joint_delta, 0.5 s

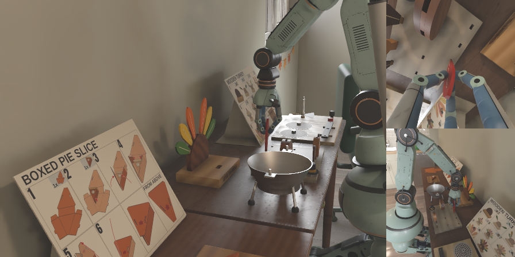R joints 11 -3 130 3 41 -15, 306 -62 122, 0 0 -100, 100 4 0, 9, tips 0 -14 147, 9 6 148, -11 7 147. Torso joints 156. Base. Camera -39 1364 560, 39 -88 -28, -92 -39 -3

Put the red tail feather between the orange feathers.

R480466420489618530491t500515492i485490489m519489489 B500500500
